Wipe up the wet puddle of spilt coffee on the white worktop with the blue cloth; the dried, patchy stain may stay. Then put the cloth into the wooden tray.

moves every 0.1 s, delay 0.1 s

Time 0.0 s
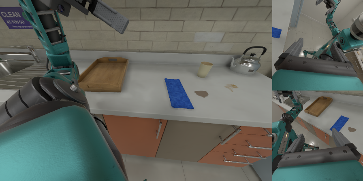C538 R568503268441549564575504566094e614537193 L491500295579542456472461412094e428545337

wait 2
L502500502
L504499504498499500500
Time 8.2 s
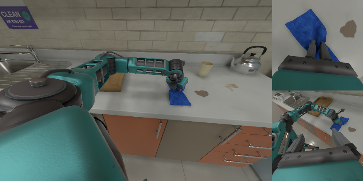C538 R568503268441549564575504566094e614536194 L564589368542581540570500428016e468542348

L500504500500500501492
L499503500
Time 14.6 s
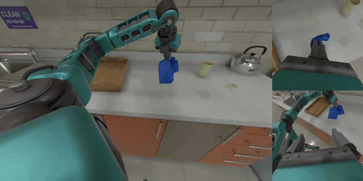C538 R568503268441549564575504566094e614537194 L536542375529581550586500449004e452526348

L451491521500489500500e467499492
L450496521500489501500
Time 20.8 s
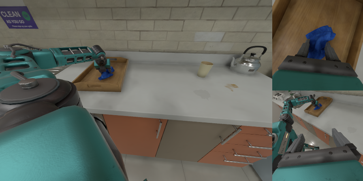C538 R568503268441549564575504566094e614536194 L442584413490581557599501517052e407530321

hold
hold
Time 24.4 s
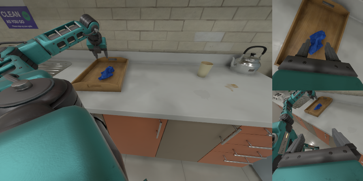C538 R568503268441549564575504566094e614536194 L444552406490581557599501517052e406530319

hold
hold
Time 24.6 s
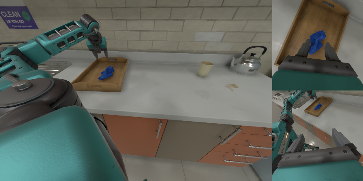C538 R568503268441549564575504566094e614536194 L444552406490581557599501517052e406530319

hold
hold
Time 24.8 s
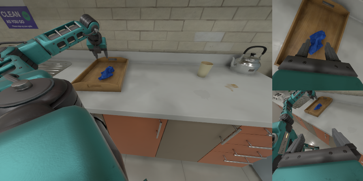C538 R568503268441549564575504566094e614536194 L444552406490581557599501517052e406530319

hold
hold
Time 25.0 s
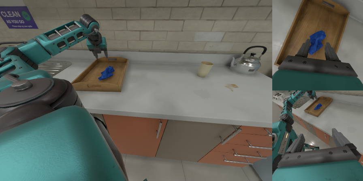C538 R568503268441549564575504566094e614536194 L444552406490581557599501517052e406530319

hold
hold
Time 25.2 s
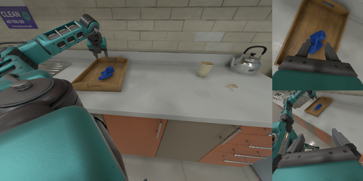C538 R568503268441549564575504566094e614536194 L444552406490581557599501517052e406530319

done
